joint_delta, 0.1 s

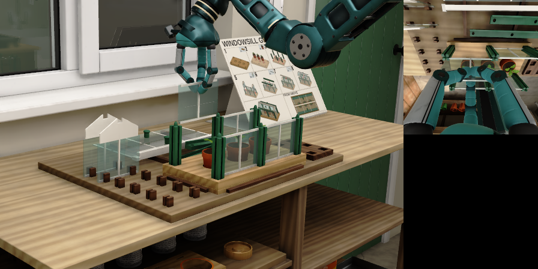R joints 43 41 82 35 -101 133, 496 -308 1115, -3 3 -100, -95 -31 2, 0, tips 0 -7 151, 6 3 151, -9 5 152. Torso joints 832. Base. Camera 466 1136 1380, 1 -97 -25, -100 -2 3

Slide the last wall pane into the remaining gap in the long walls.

R500498495499506496517t500516490i477487481m527484479 B500500500
